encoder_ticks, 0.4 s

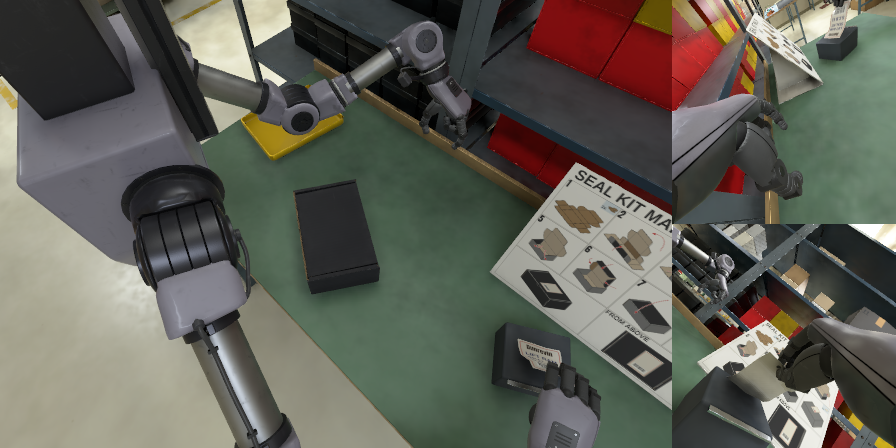R joints -10 59 66 -12 62 56, 472 -530 154, 69 41 -59, 40 46 79, 0, tips 15 47 122, 22 59 124, 5 58 125, -12 56 122, -30 57 109. L joints 45 -6 67 -150 95 134, 602 10 153, -12 -7 -99, -50 86 0, 43, tips 15 -6 121, 24 -86 122, 5 -44 74, -11 -40 67, -27 -38 60. Torso joints 478. Base. Camera 138 -504 841, 17 50 -85, 91 -41 -6
1931,2717,2796,1907,2754,2686,0,15,47,122,22,59,124,5,58,125,-12,56,122,-30,57,109,2564,1980,2810,343,3129,3574,43,15,-6,121,24,-86,122,5,-44,74,-11,-40,67,-27,-38,60,478,0,0,2048

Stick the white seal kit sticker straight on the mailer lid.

1764,2882,2947,2175,2669,2567,0,17,59,117,22,53,122,5,54,123,-12,56,122,-30,57,109,2563,1980,2809,342,3128,3573,43,15,-6,121,24,-87,122,5,-44,74,-11,-40,67,-27,-38,59,479,0,0,2048
